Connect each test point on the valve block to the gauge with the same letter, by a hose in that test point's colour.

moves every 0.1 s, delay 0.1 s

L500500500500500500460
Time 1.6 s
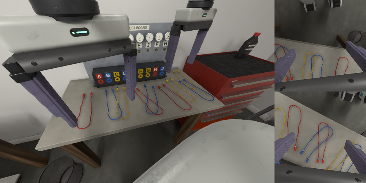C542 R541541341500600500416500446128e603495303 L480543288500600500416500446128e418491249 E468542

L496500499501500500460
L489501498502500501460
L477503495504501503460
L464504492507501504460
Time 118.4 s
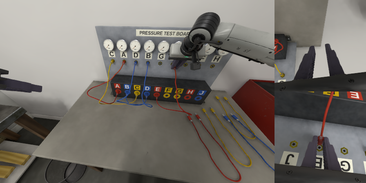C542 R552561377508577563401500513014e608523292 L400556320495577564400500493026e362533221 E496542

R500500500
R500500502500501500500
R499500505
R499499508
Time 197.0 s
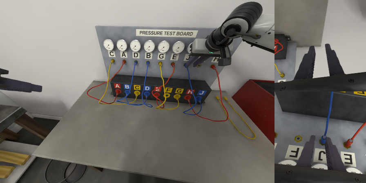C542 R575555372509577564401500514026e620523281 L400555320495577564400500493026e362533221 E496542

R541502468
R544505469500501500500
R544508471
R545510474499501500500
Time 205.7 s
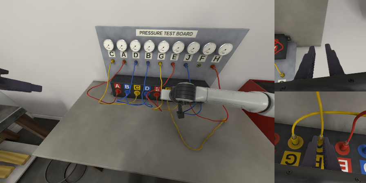C542 R547605356509577563401500514014e612548289 L400555320495577564400500493026e362533221 E496542

R503499517
R503499518
R504499521503500500500
R504499523
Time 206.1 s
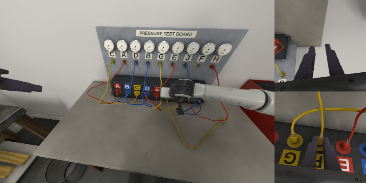C542 R547605359509579561401500514014e611547291 L400555320495576564400500493026e362533222 E496542

hold
hold
hold
R502499513
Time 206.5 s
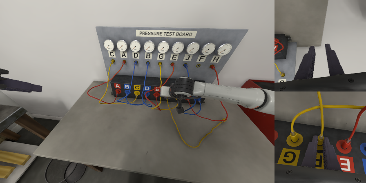C542 R547605361508579560401501513014e611547291 L400555320495576564400500493026e362533222 E496542

R502499507
R501500503
R500500500
R500500499
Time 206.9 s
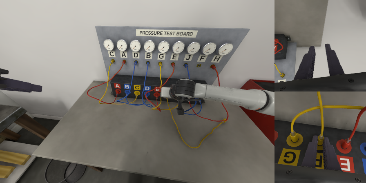C542 R548605359508578562401500513014e611547290 L400555320495577564400500493026e362533221 E496542

hold
hold
R500500499501500500512
hold
hold
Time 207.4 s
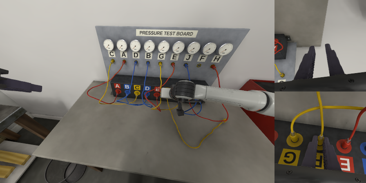C542 R548605359508577563401500513014e612548289 L400555320495577564400500493026e362533221 E496542

hold
hold
hold
R500497499e498495502
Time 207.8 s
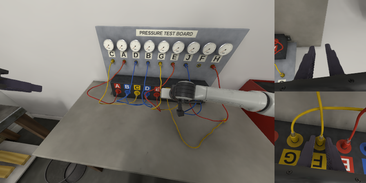C542 R547605359508577564401500513026e612548289 L400555320495577564400500493026e362533221 E496542

R499491496
R499481491
R498469486
R497460482
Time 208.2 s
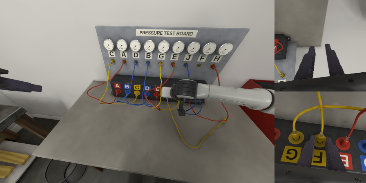C542 R547600357508577564401500513026e612545289 L400555320495577564400500493026e362533221 E496542

R497454480
R503455478499504499500
R512460477499509499500
R520469479500513500500
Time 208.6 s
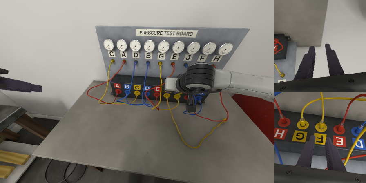C542 R547581348510577563401500515026e613537289 L400555320495577564400500493026e362533221 E496542

R526479482500517500500
R528486484500518500500e502481496
R528489486500518500500e505476493
R530490485500518499500e504477492
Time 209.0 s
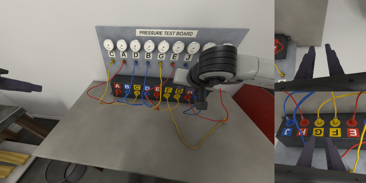C542 R557571340524577560407500537026e614530288 L400555320495577564400500493026e362533221 E496542

R531492484499519499500e505478491
R533496484499519500500e508481487
R536501483500518500500e512486482
R540509482500517500500e515492478
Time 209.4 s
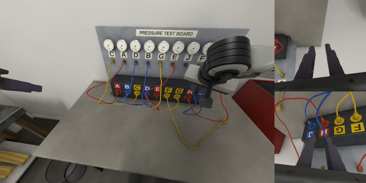C542 R571568333539577551421500561026e617521283 L400555320495577564400500493026e362533221 E496542

R543517482500515500500e518496473
R543526484499512500500e520505471
R540532486499509500500e521516471
R538535488500507500500
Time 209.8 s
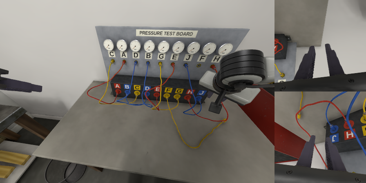C542 R589575326550577541437500577026e625520271 L400555320495577564400500493026e362533221 E496542

R538535488500507500500
R537534488500506500500
R534532489500506500500
R528525491500505499500
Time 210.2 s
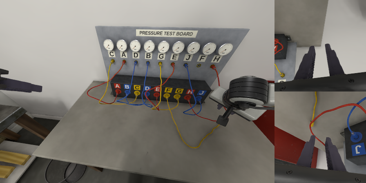C542 R606590321553577535445500584026e633530258 L400556320495577564400500493026e362533221 E496542

R519516494500503499500
R510509497
hold
hold
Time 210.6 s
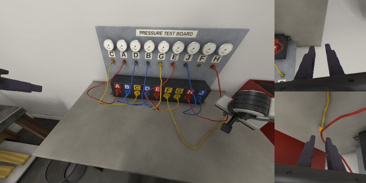C542 R615598318556576532449501586026e636534251 L400556320495577564400500493026e362533221 E496542

hold
hold
R502501495499501502500
R504504490498502504500
R508511486498503506500
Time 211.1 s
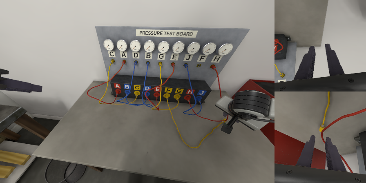C542 R615599317555577531450501587026e636535249 L400556320495577564400500493026e362533221 E496542

R510517487498503506500
R508520503500502501500
R504519521502501495500
R504517524502500494500
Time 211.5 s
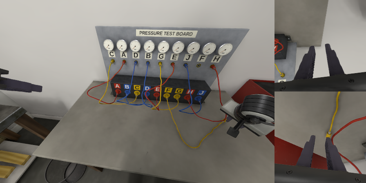C542 R619605314552581528453499588026e637537244 L400555320495577564400500493026e362533221 E496542

R506515517502500497500
R509514511
R511514509
R510514508
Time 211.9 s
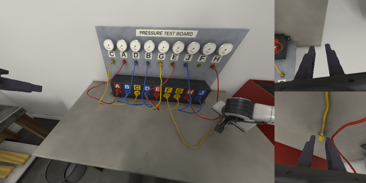C542 R622612322556577530454500589026e635536253 L400555320495577564400500493026e362533221 E496542

R508512507
R505509504
R502505501
R500502500
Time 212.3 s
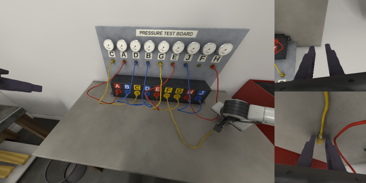C542 R625617325556577530454500589026e635536254 L400556320495577564400500493026e362533221 E496542

hold
R500502500500500500474
hold
hold
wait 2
